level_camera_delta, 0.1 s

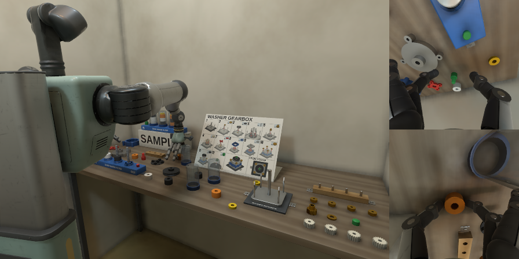R -104 452 1276, -1 100 -4, -45 -4 -89, 41, tips 0 -31 145, 23 102 129, 0 27 147, -23 103 129. L -578 375 1312, -7 97 25, -89 5 -45, 61, tips 0 40 145, 23 -102 129, 0 -39 146, -23 -101 130. Base. Camera 1291, -1 22 97, 100 3 0

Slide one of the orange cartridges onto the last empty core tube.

R500502499499500500480t500505500i500500500m500495500r500500500 L470503544502506501501t500500500i500500500m500500500r500499499 B500500500
